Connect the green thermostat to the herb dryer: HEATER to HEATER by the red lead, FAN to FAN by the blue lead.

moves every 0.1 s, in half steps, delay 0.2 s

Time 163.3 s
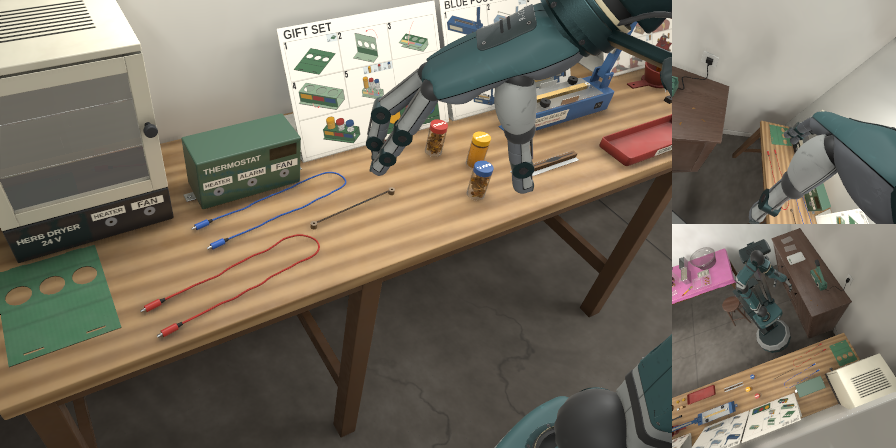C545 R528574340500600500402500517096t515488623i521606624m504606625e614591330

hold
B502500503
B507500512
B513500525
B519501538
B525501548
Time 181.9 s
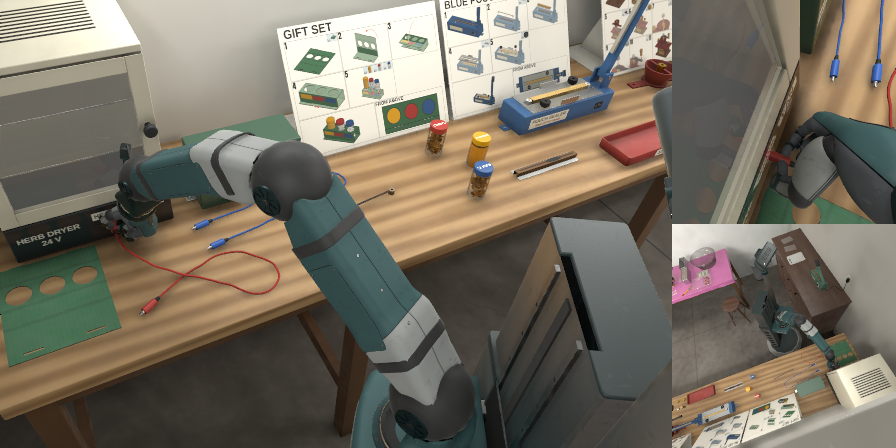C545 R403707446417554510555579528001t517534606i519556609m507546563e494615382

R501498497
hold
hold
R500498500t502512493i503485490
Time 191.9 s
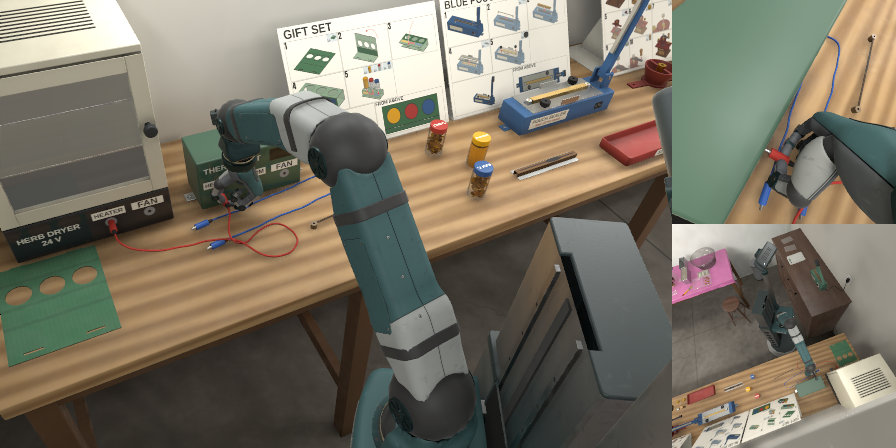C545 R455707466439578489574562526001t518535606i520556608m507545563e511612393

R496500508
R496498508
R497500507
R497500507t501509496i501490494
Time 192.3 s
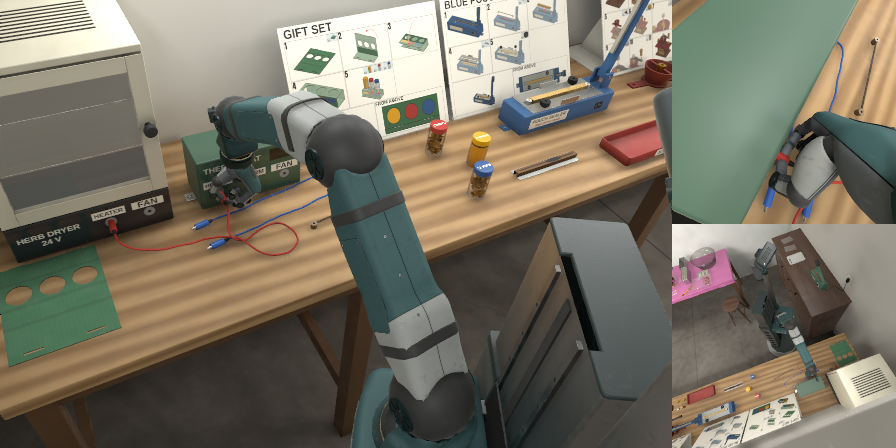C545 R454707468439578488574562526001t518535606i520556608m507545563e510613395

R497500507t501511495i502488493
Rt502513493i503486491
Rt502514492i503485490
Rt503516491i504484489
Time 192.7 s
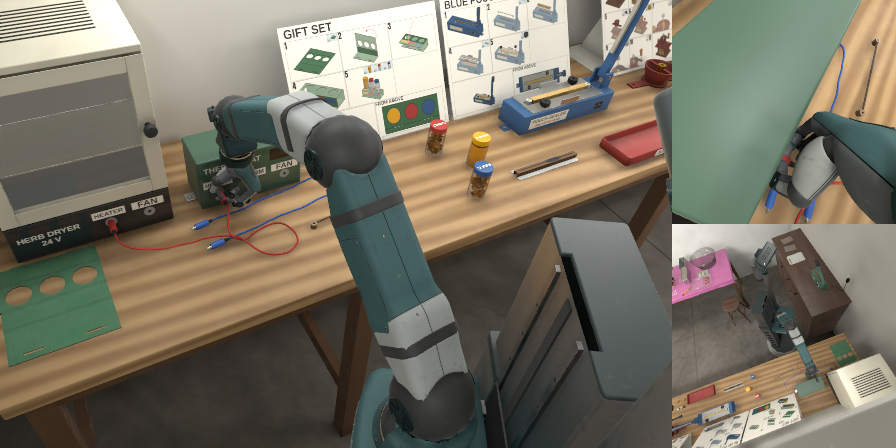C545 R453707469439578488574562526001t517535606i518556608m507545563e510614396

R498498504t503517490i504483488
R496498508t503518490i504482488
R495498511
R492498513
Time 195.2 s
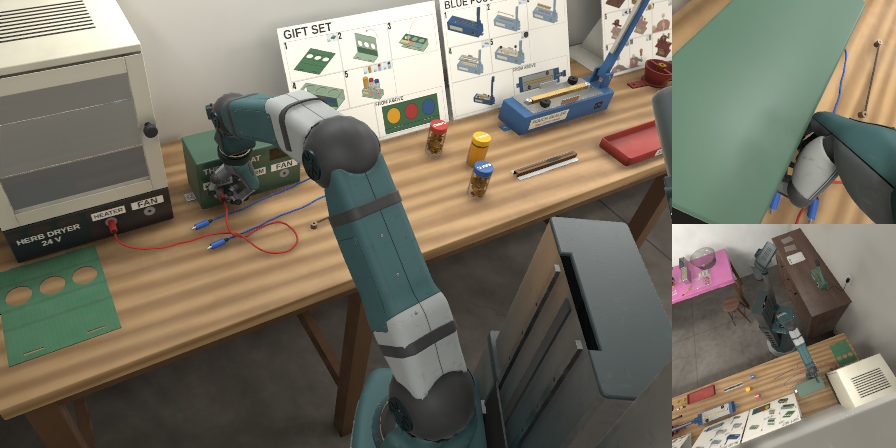C545 R452707470439578488574562526000t517535606i519556608m507545563e509615396

Rt500491500i499511499m500499503
Rt500491499i499512499m500499507
Rt500496500i499507500m500498507
Rm500500506
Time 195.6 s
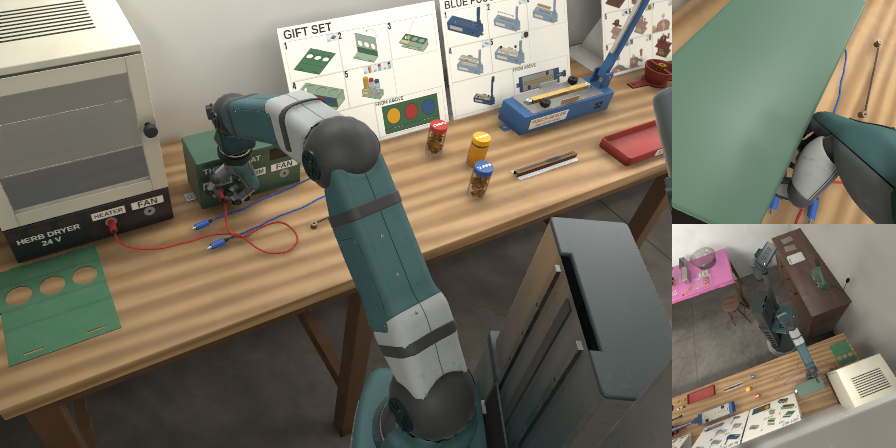C545 R452707470439578488574562526008t517530606i518561608m507544563e509615396

R500498500i500499500m499500505
R504494499
R509490496
R516482494500502500500m500500501
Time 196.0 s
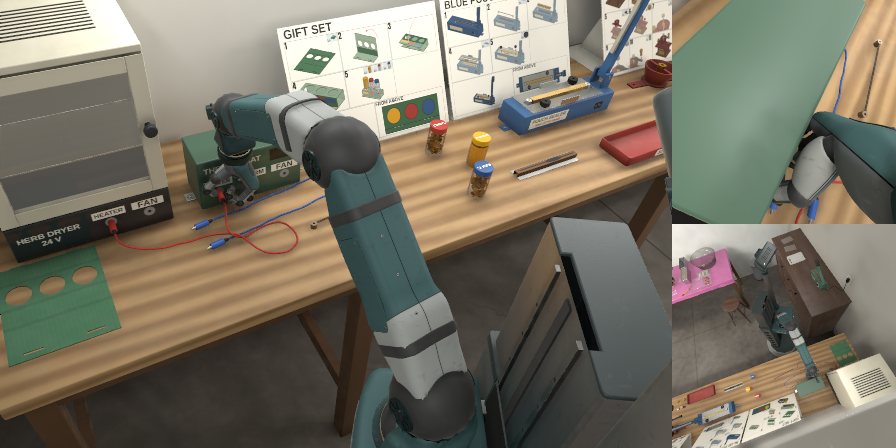C545 R452707470439578488574562526015t517526606i517568608m507543572e509615396

R519478489500500500500
R523480477503488501500
R523484463508472502500
R523484451511460502500
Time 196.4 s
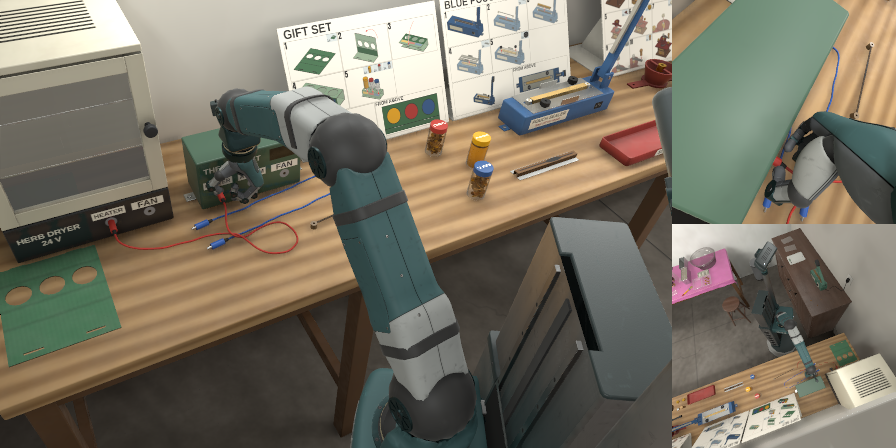C545 R455703469439578489574562526014t517526606i517568608m506543574e511612394

R523486444514450500500
R521488442517442500500
R520490443521440498500
R513494451521438498500
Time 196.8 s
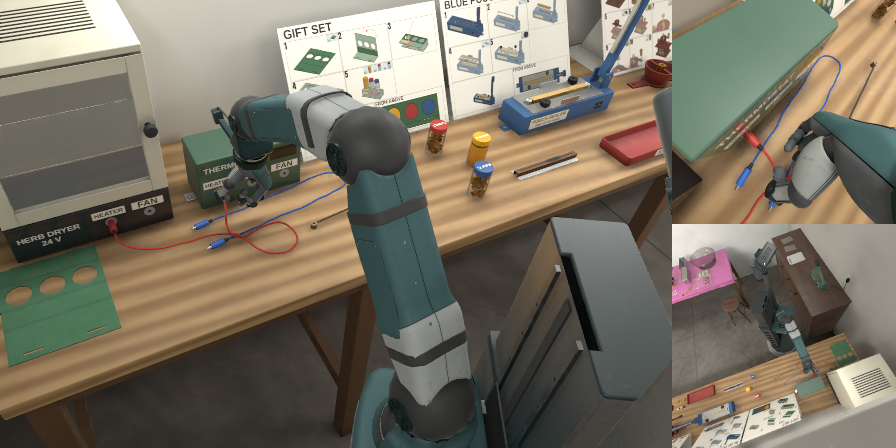C545 R461700459442579478563560550014t517526606i517568608m506543574e517603385

R505496458521438495500
R500500468523438494500
R496500476524438493500
R488504486523440492500
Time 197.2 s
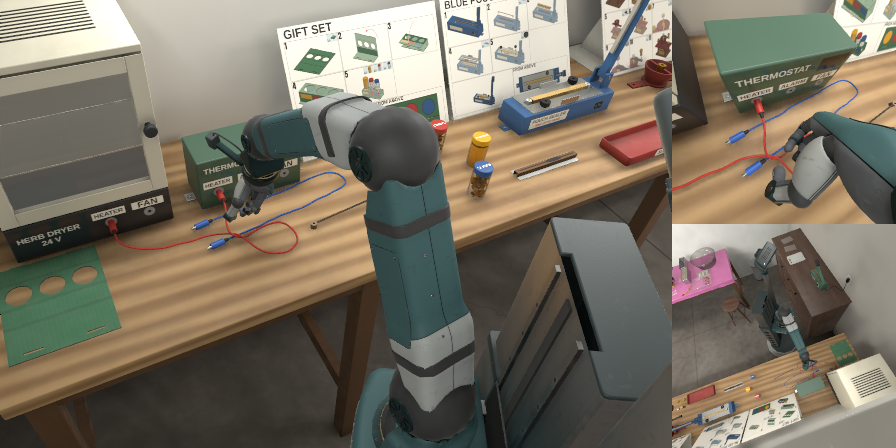C545 R464699448456584468533548581014t517526606i517568608m506543574e523597376

R484506494525440490500
R479510505527442489500
R475512512528442488500
R470514520530442487500
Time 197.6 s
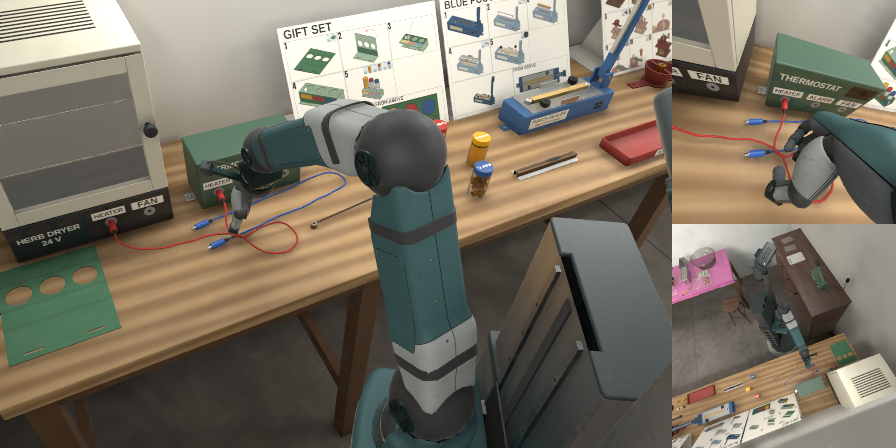C545 R463700445476592469494531595014t517526606i517568608m506543574e524596373

R465516526530442487500
R462518533532444486500
R461520536532446486500
R466518532529452485500
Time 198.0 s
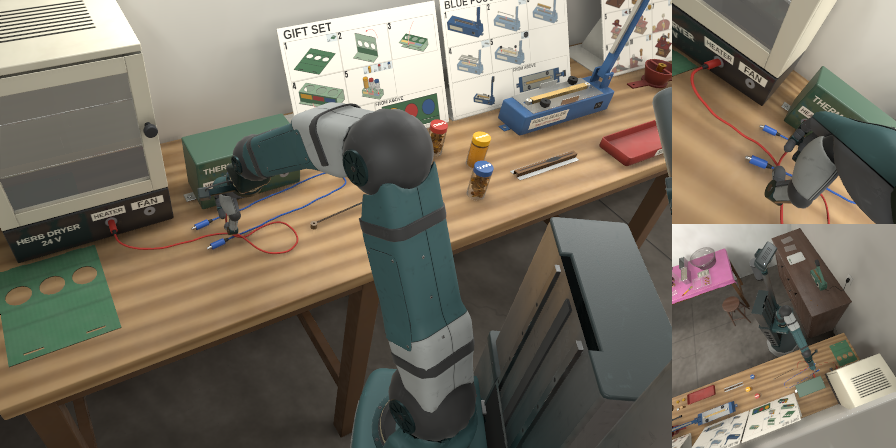C545 R458703449496599483455513589014t517526606i517568608m506543574e520598376

R473516525525460488500
R481512515520470491500
R488508508516480494500
R495504503508490497500
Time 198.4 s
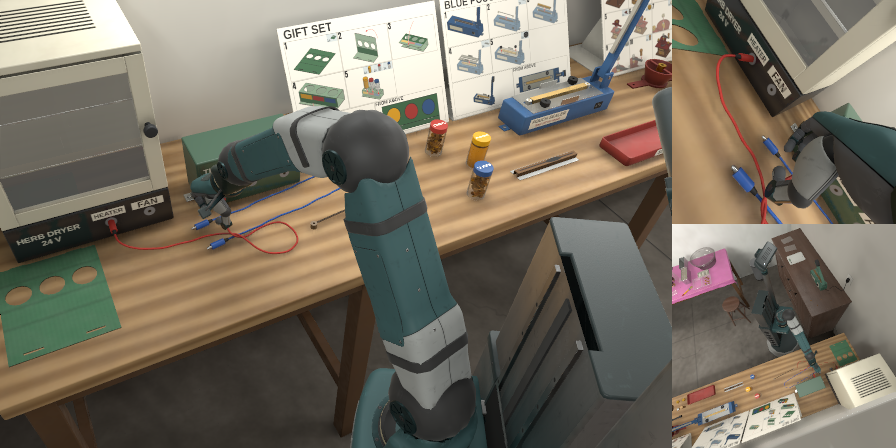C545 R451707457509599506427503569014t517526606i517568608m506543574e515602381

hold
hold
R493504504498502501500
R485510510497506502500
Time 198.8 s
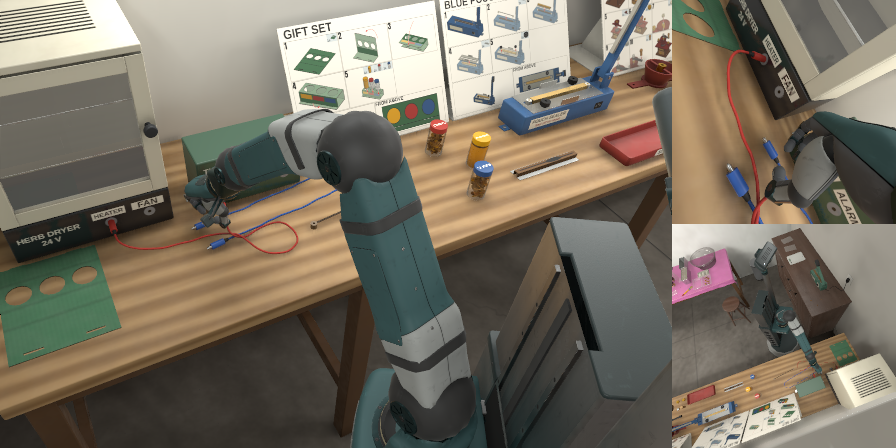C545 R450708459511598514421500562014t517526606i517568608m506543574e514603381

R483520511494508506500
R487526509494510506500
R490524507
R495522503
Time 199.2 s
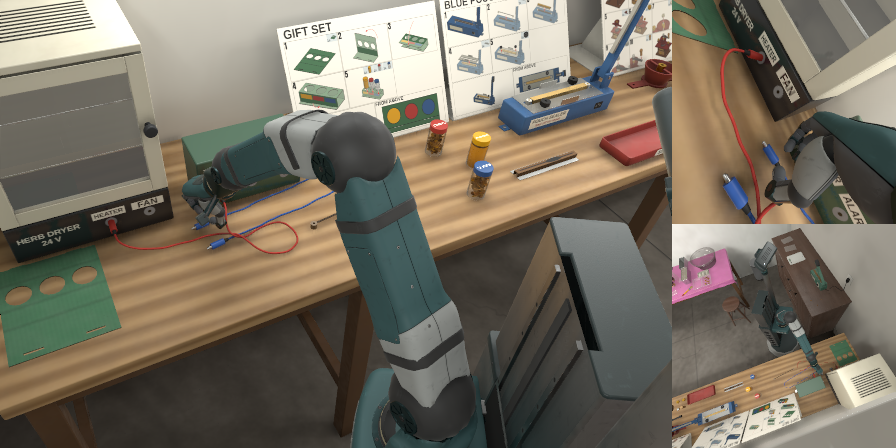C545 R447710460509599511424500565014t517526606i517568608m506543574e512605384

R498516501
R500512500
hold
R500502500
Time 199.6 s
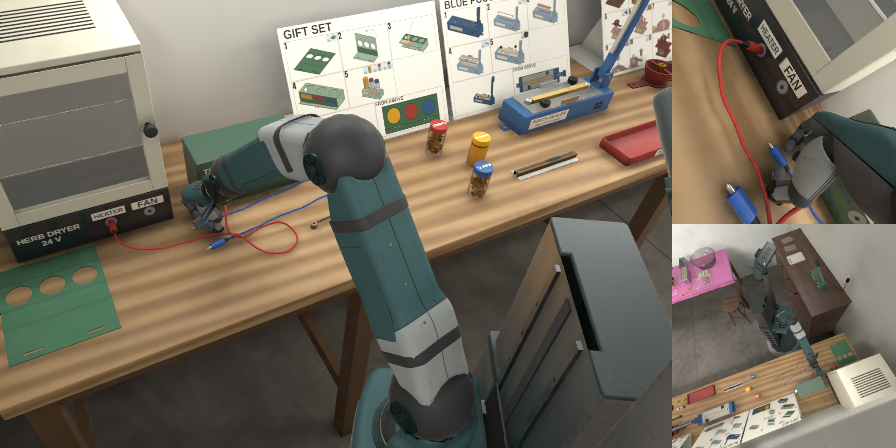C545 R446715461508599509425500566014t517526606i517568608m506543574e509607386

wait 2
Rt500505500i500496501
hold
Ri500495500
Ri501495500
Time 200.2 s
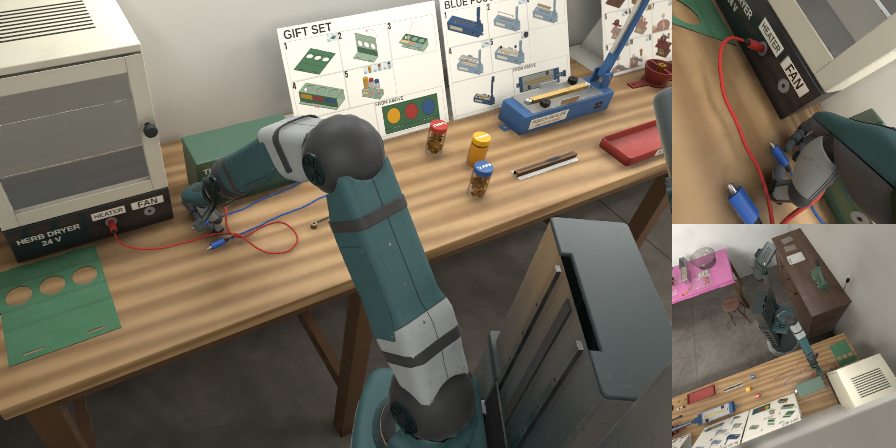C545 R446716461508599509425500566011t517528606i517566608m506543574e509608387

hold
Rt500498500i500499500
Rt501502498i501496498m500500499
Rt501508496i501491496m500500497
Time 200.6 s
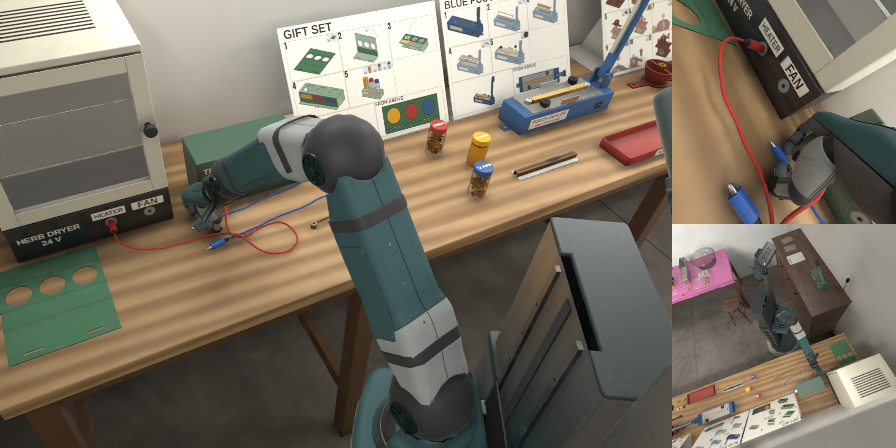C545 R446716461508599509425500566006t517531606i518561607m506543574e509608386

Rt501513494i502487494
Rt501510496i501491496m500500497
Rt501506499i501495499m500500497
Rt501504499i501496499m500500497
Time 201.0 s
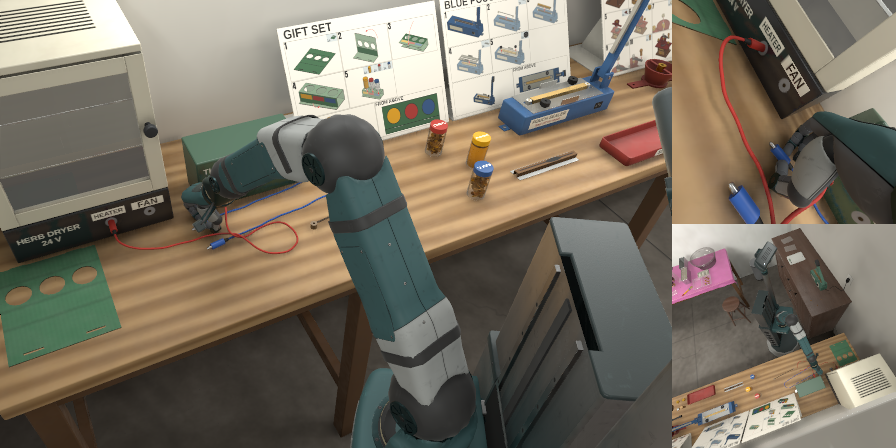C545 R446716461508599509425500566001t518534604i519557606m506543571e509608387

Rt500502499i500497499m500500497
Rt500501499i500498499m500500497
R498502497497504502500t500499500i500499500m500500497
R496502493493512507500i500499500m500501499
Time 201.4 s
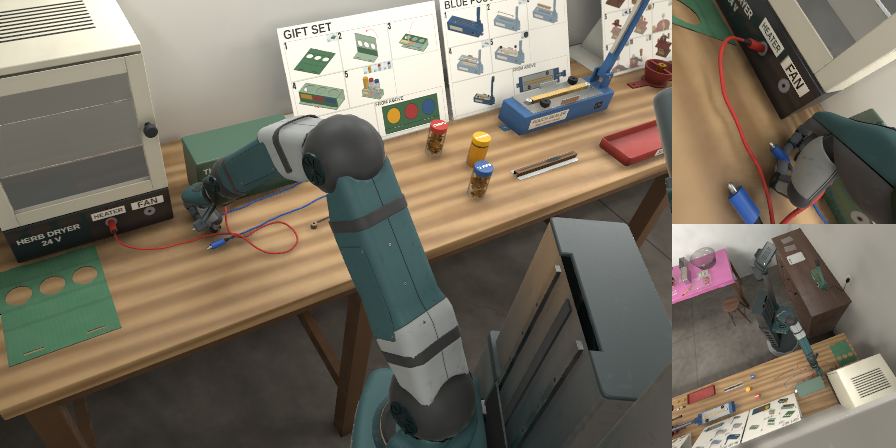C545 R446716461508599509425500566001t518535605i519557607m506543567e509608387

R492502488489520512500i500500501m500501501
R489502483487526516500t500499500m500501503
R486502483485530520500m500500504
R486502483485532520500t500500501
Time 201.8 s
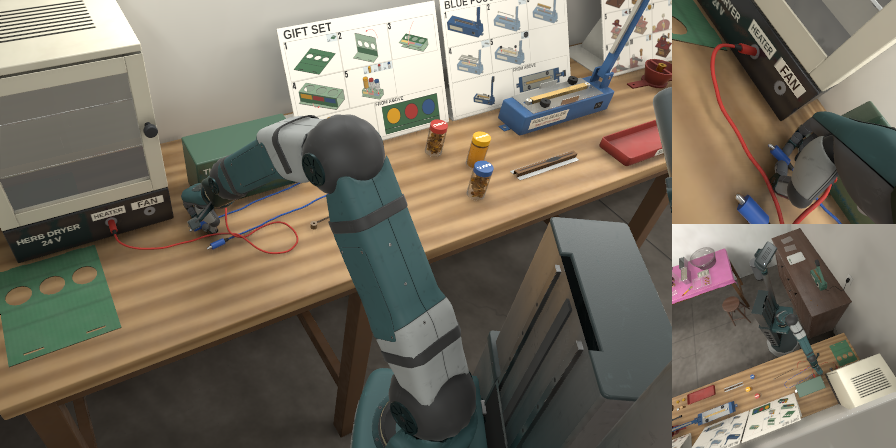C545 R445716459502600503433500574003t517533605i518558607m506544566e509608386

R488502486486532522500m500500503
R489502488487532523500
R492502491490532524500m500500502
R496502493490530524500m500500502
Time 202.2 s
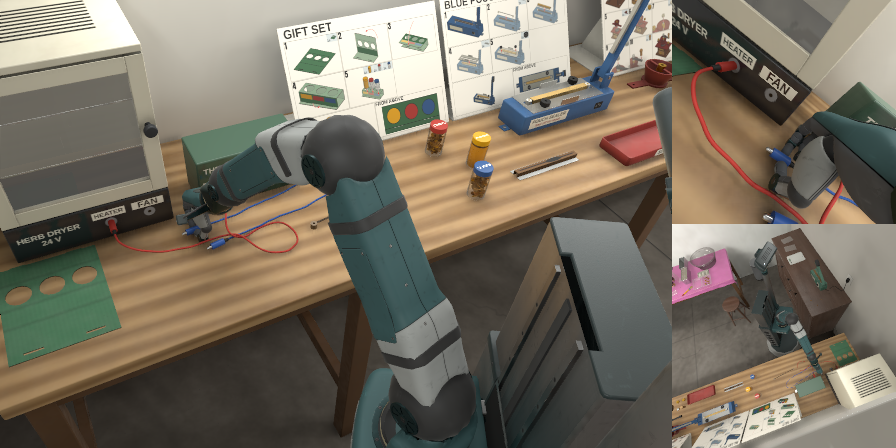C545 R441716455486599493452500588003t517533606i518559608m506544570e509607385

R498502497491530526500
R499502498492530527500
R498502501495528528500m500500501
R498502501496526529500
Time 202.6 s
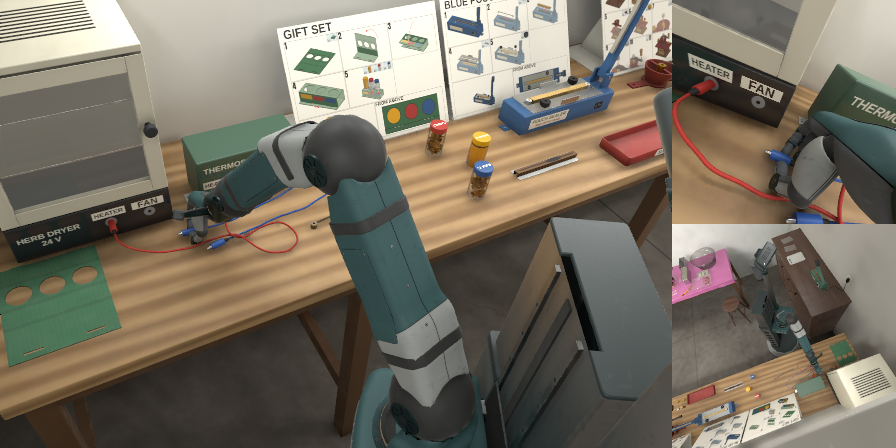C545 R439716454466594491473500596003t517533606i518559608m506544572e509606384

R498502501496524529500
R498502501498520526500
R499502503500512517500
hold
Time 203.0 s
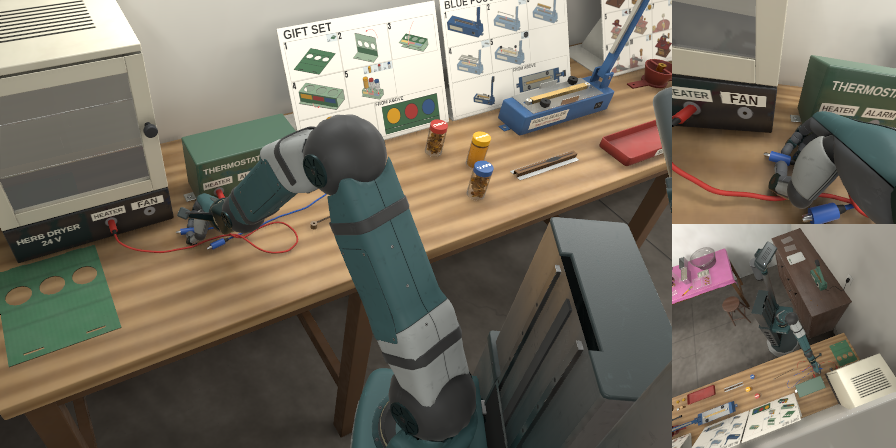C545 R438715454446584496492500600003t517533606i518559608m506543573e509606384

R500502500
hold
hold
Rt501504498i501496498
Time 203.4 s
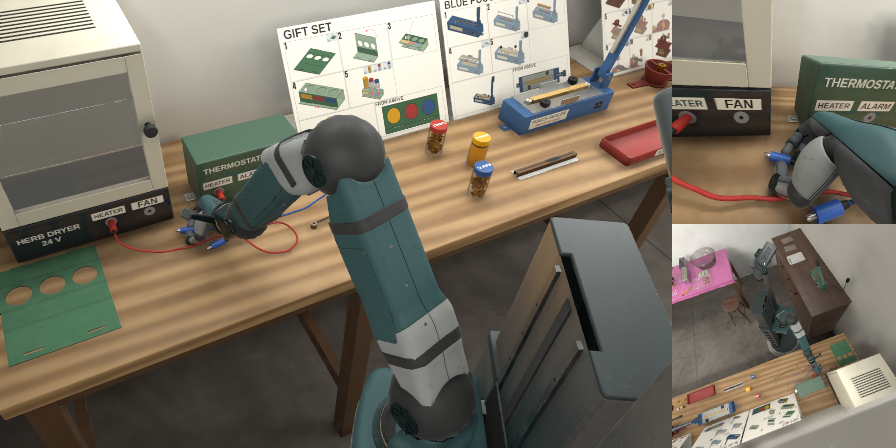C545 R438715454441581498495500600003t517533606i518559608m506543573e509607385

Rt501510496i502490495m500500498
Rt502516492i503485491m500500497
Rt501513493i502488493m500500497
Rt501513493i502488493m500500497
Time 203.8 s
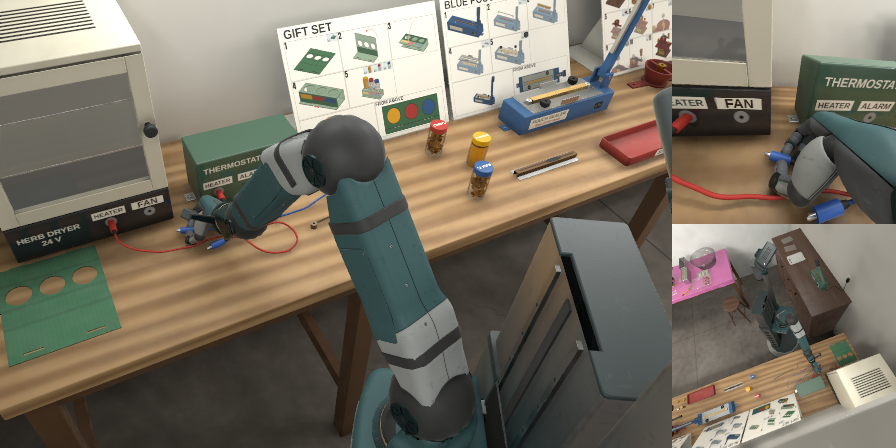C545 R438716454441581497495500600001t518534606i519557607m506544572e509607385

Rt502514493m500500497
Ri502487493m500500497
Rt502515492m500500497
R500496500i502486492m500500497
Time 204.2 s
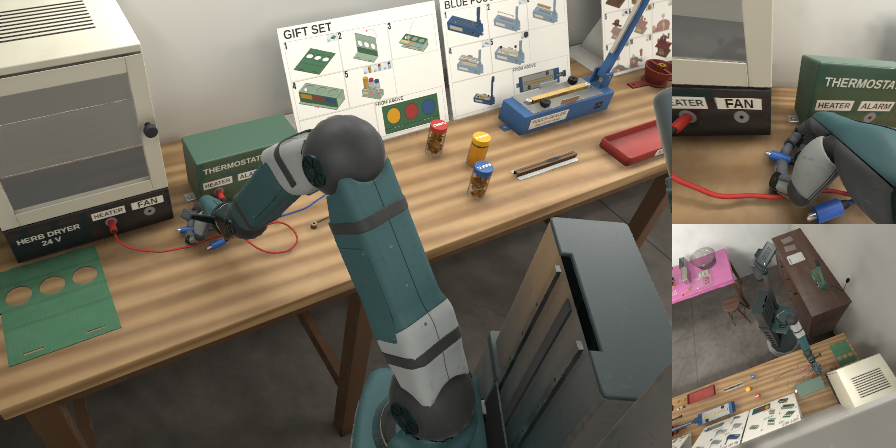C545 R438716454441581497495500600000t518535606i520557607m506544568e509607385

R499486498t502516491m500500497
R497478495493504504500i502485491m500501498
R494476492484514508500
R492478491476522514500t502517490m500501499
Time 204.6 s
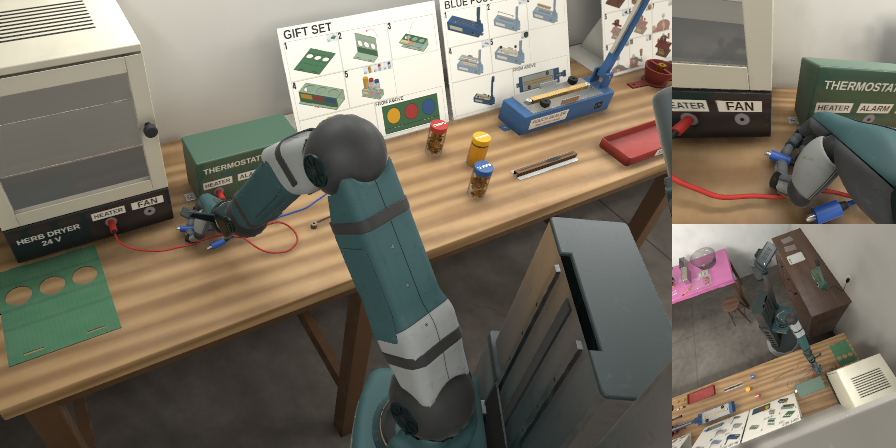C545 R438714454441581497496500600000t517535606i519556607m506544564e510606384

R488480486468528517500
R486480483460536520500i503484490
R484484480457540522500
R482488481456544520500t503519488i504483489
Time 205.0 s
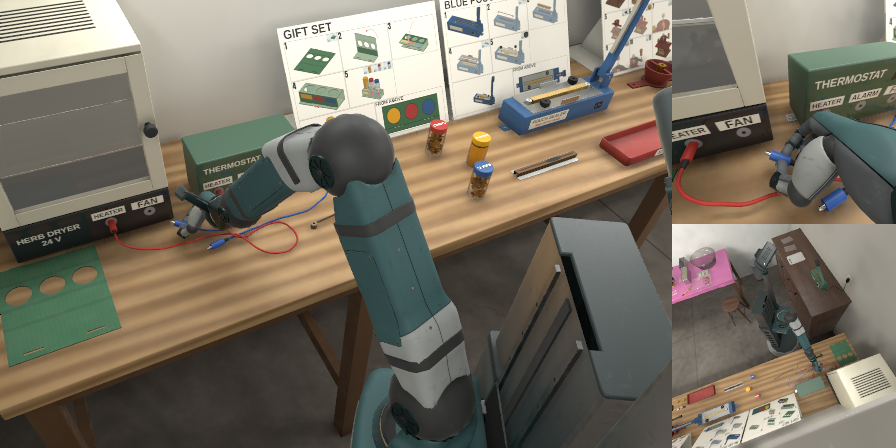C545 R436709452434574493509517598001t517535606i519556607m506545563e511604381

R482490481457546519500
R481492482458546516500
R479494483458548513500i504483489
R477498484458550513500
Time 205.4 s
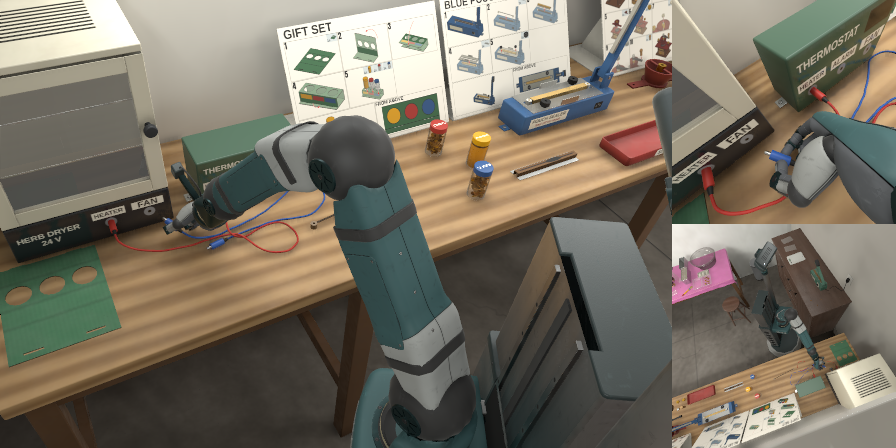C545 R432706447420560496536553577000t517535606i519556607m506545563e511602378

R478500488462552511500
R477500494465550509500
R478502500470544506500
R482504505478534503500
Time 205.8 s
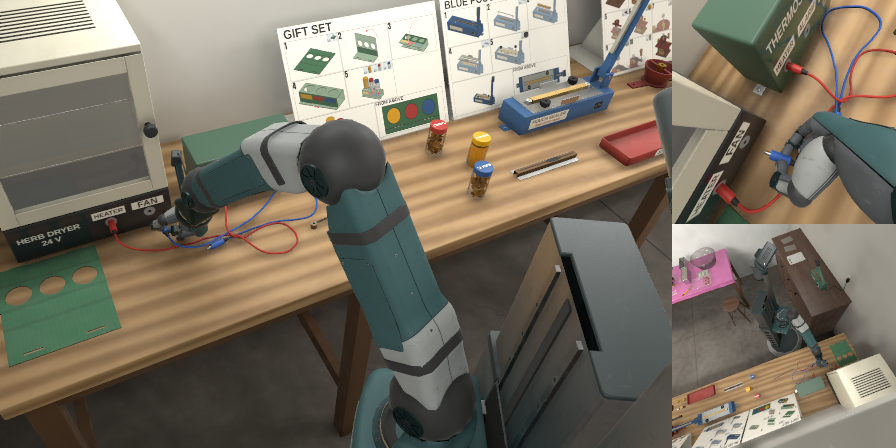C545 R427705445416553510553575540000t517535606i519556607m506545563e508603377

R485506510487524502500
R489506509491514501500
hold
hold
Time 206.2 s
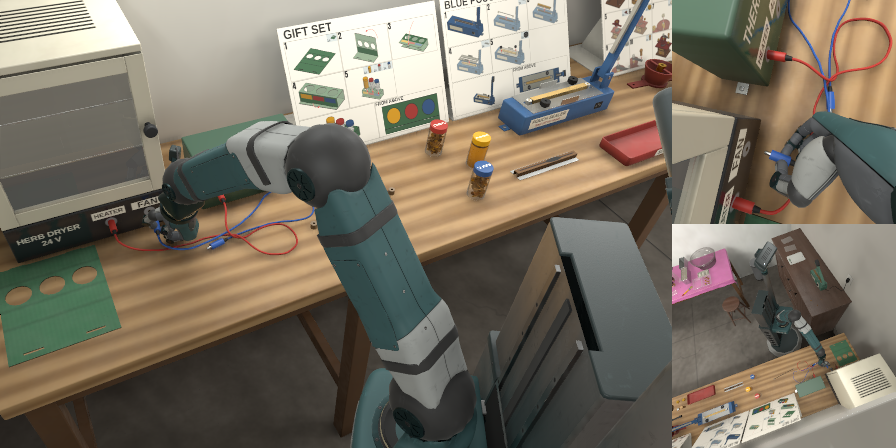C545 R423706447419554522557580516000t517535606i519556607m506545563e505606379

hold
R497500509504494499500
R494500516508486497500
R492500517508484497500
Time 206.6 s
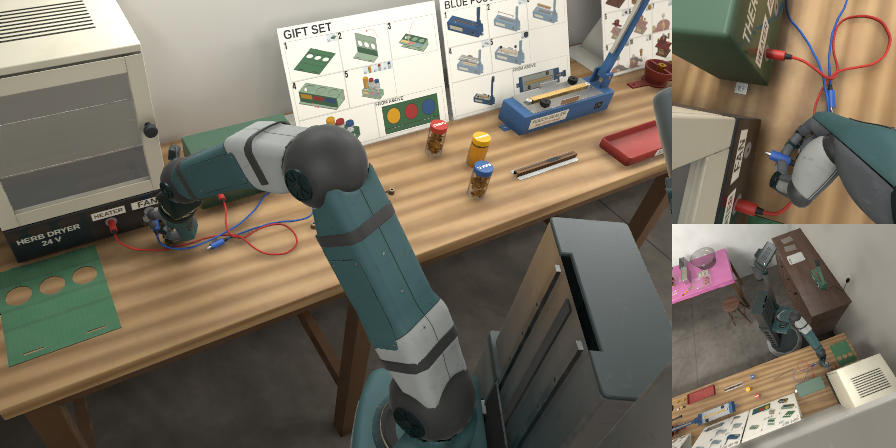C545 R423706447419554522558580515000t517535606i519556607m506545563e504607379

R494500516508486497500
R496500515506488498500
R496500515503492498500
R496500512
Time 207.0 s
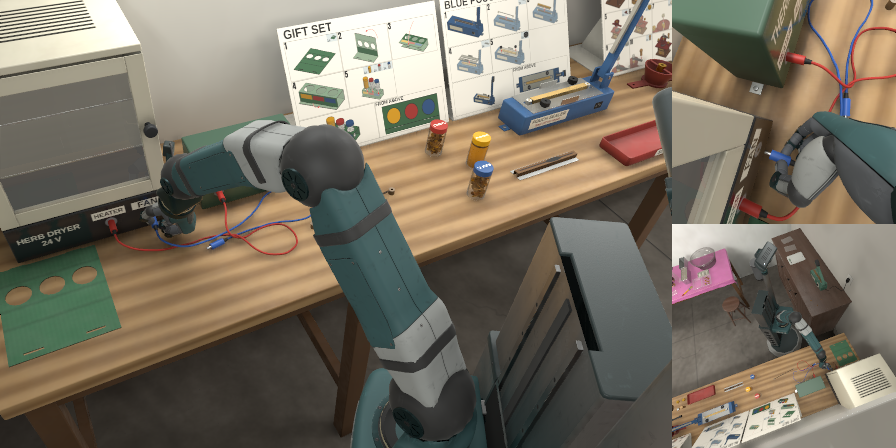C545 R421707450418555516557578526000t517535606i519556607m506545563e503608381

R497500509
R496498508
R496498508
R497498509
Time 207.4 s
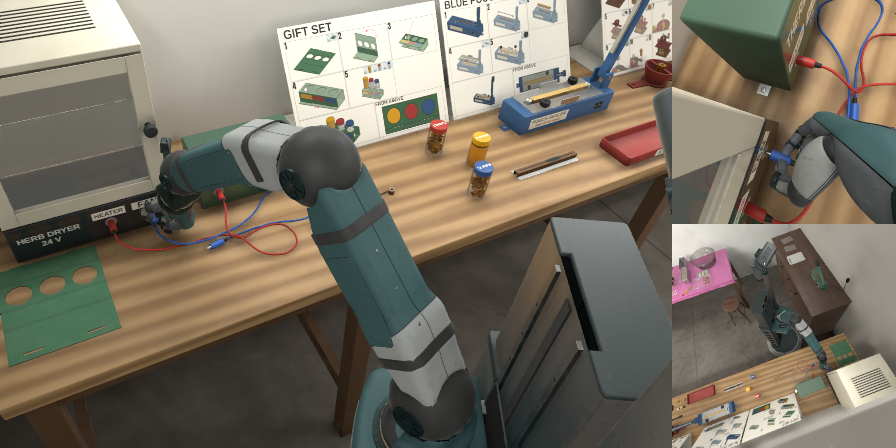C545 R420707452418556515557577528000t517535606i519556607m506545563e502609382

R495498511
R496496508501500502500
hold
hold
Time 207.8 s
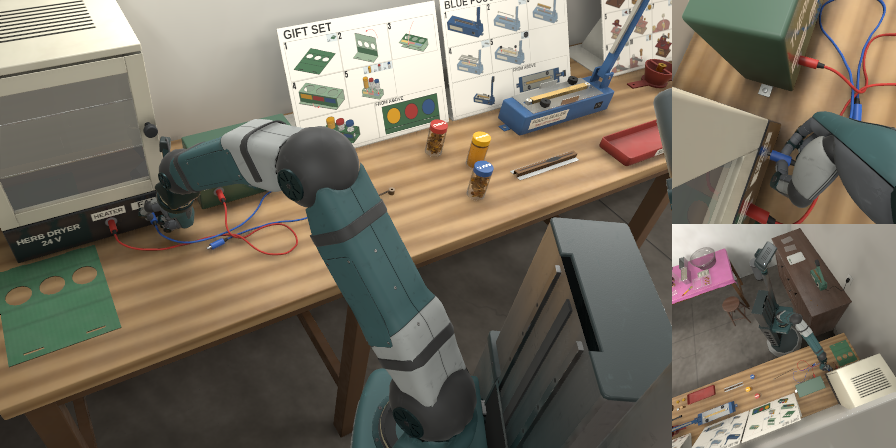C545 R420707453418556515558577528000t517536606i519557608m506545563e502610383

R494496509
R493494512
R491494516
R490494517
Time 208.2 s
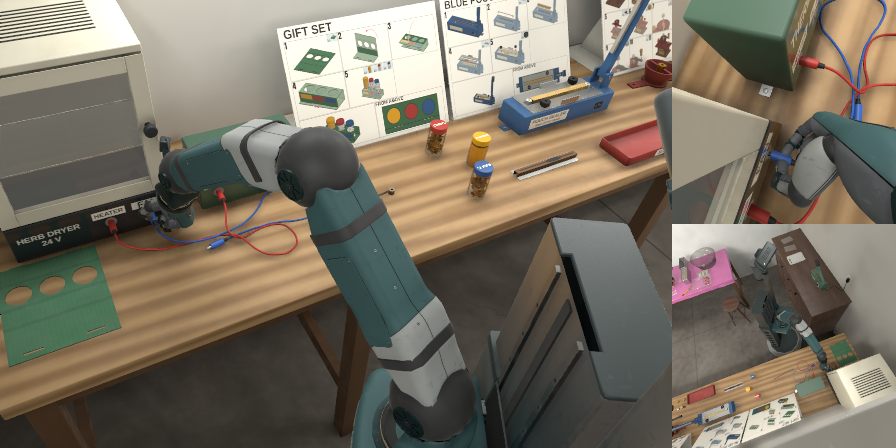C545 R420707454418556515557577528000t516536606i518557608m506545563e502610383

R490494517
R490492514
R490494517
hold
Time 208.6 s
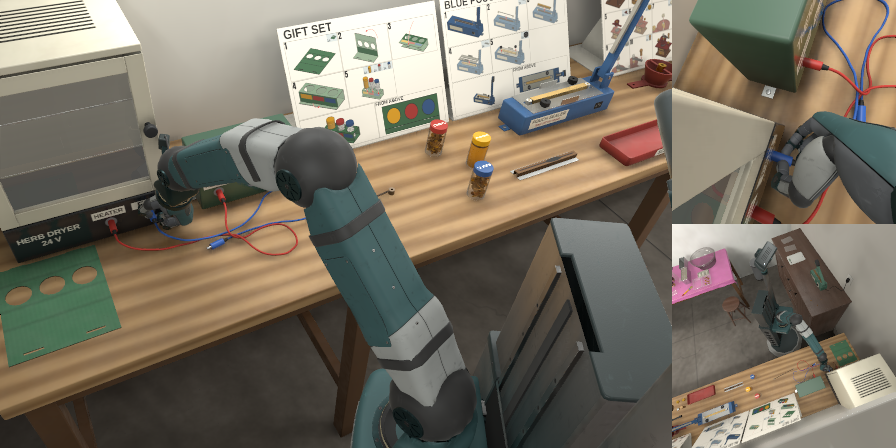C545 R419707455418556515558577528000t516536606i518557608m506545563e501611384

hold
R492494510
R494496506
R495496503
hold
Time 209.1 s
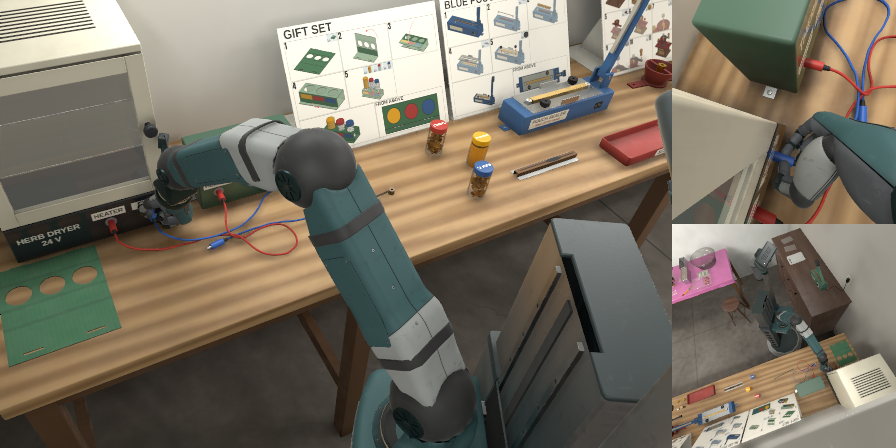C545 R419706455418556515558577528000t514536605i518557608m506545563e501611384

R495496503
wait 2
R498496501
R501496497
R499496496
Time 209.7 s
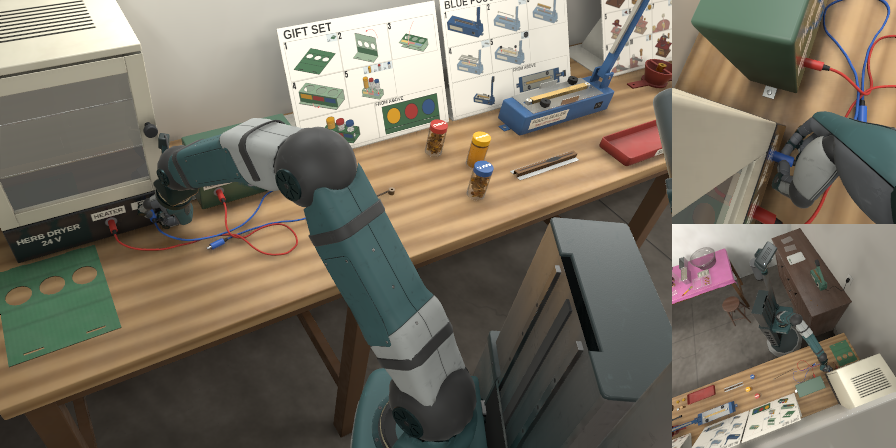C545 R419706455418556515557577528000t515536606i518557608m506545563e501611384

hold
hold
hold
R500498500t501509495i502490494
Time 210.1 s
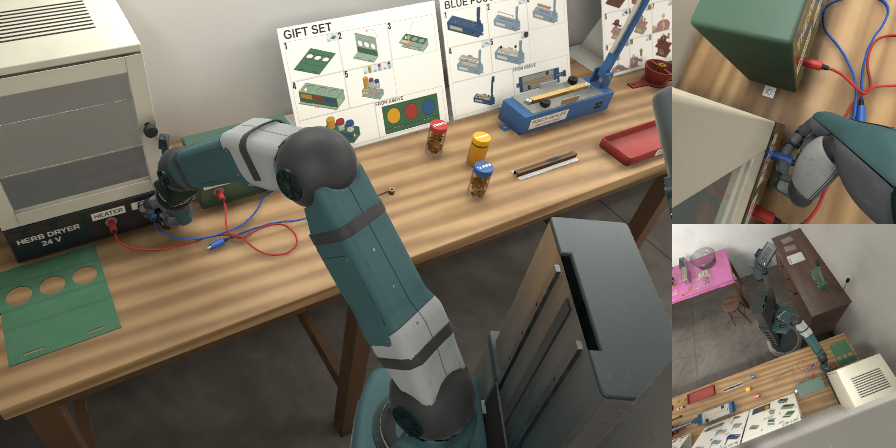C545 R419706455418555515557577528000t517536606i518557608m506545563e501611384

R499498503t499500500i500499500
Rt500498500i500502500
Rt500496501i499504500
Rt500490500i499510499m500499503
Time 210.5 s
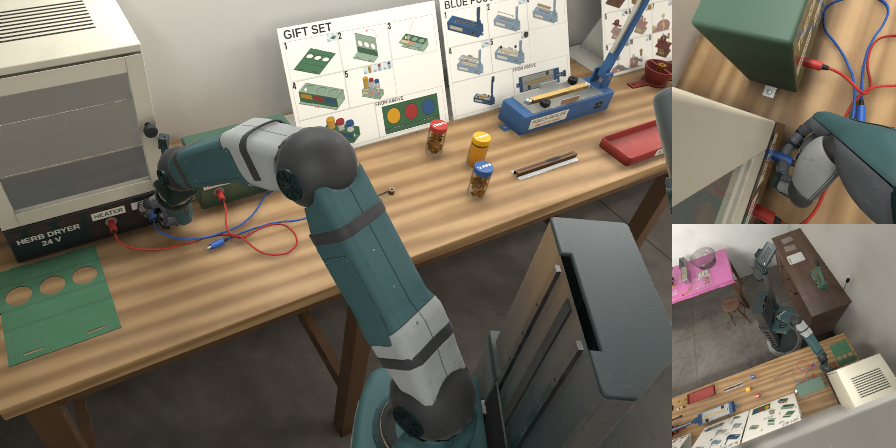C545 R419706455418555515557577528001t516535606i518558609m506545563e501611384

Rt500490501i499510499m500499507
Rt501495500i499506499m500498507
Ri500501500m500499507
R502500499m500500505
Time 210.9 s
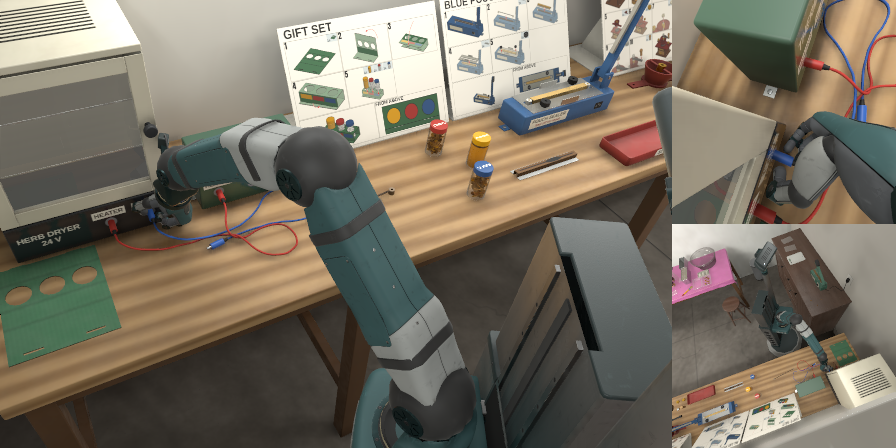C545 R419706455418555515557577528016t516525606i517568608m506544567e501611384

R505496497i500499500
R511492495m500501502
R519488489
R524484486
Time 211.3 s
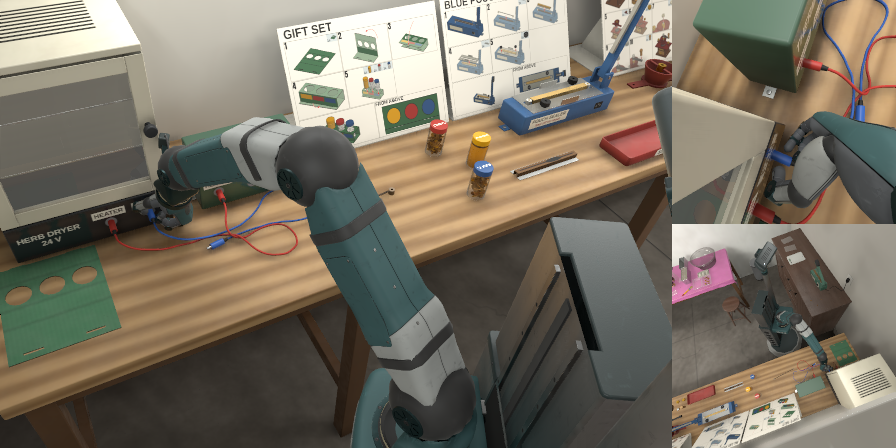C545 R419706455418555515557577528015t517526606i517568608m506543573e502610383

R529484485505488497500
R532486483512474492500
R535490484517462489500
R538490484523454487500
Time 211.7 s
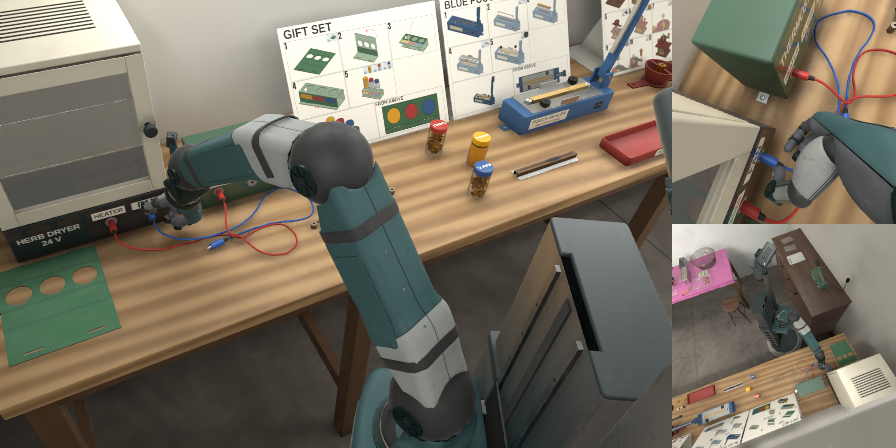C545 R425703452418556512557575534015t517526606i517568608m506544574e505606381

R540492485526448485500
R544494483528446481500
R545496484530444480500
R544498487530444480500
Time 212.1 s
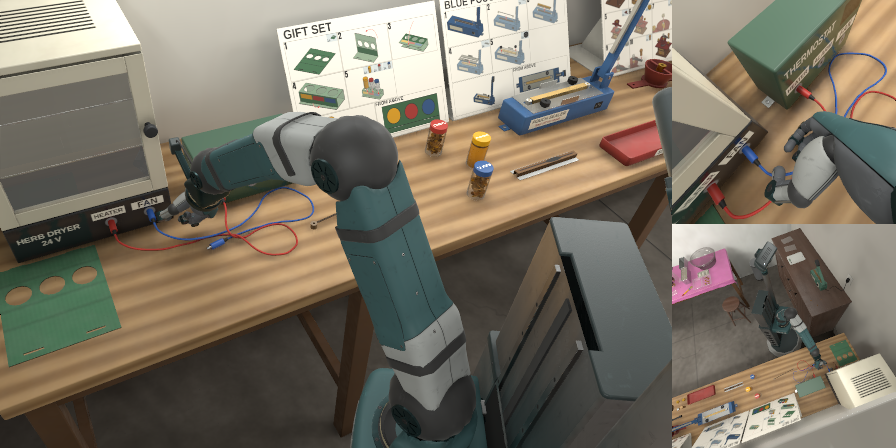C545 R434701447423564495546561564015t517526606i517568608m506544574e512602377

R541500489530444477500
R539502490530446477500
R538504489532446476500
R537508490531446474500
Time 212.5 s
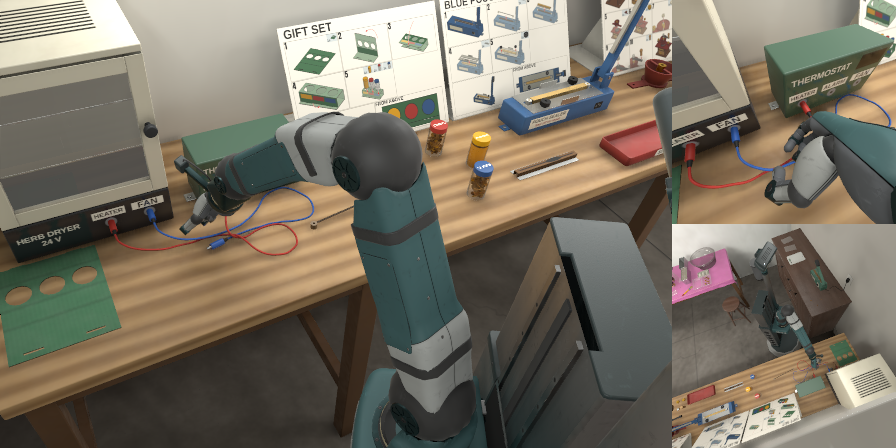C545 R442701445437576483525541588015t517526606i517568608m506544574e518598374

R534512494531448474500
R531516496531448474500
R527516497528454477500
R522518500524462479500
